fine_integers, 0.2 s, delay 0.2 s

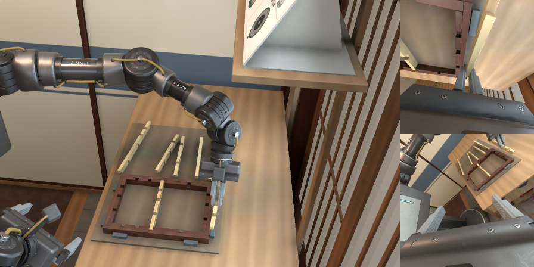R 481 -71 1113, -23 78 -59, 93 -1 -38, 110. L 681 348 864, 12 -43 -89, 97 24 1, 9. Base. Camera 953 -467 1804, -29 72 -63, 92 40 3
48142,-7057,111302,-17306,-14136,-4415,11000,68111,34821,86425,16913,21630,-3884,897,0,0,0

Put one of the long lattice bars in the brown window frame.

48121,-7057,111310,-17307,-14131,-4407,11000,60939,33027,87615,22561,16270,-4841,0,-4,1,2
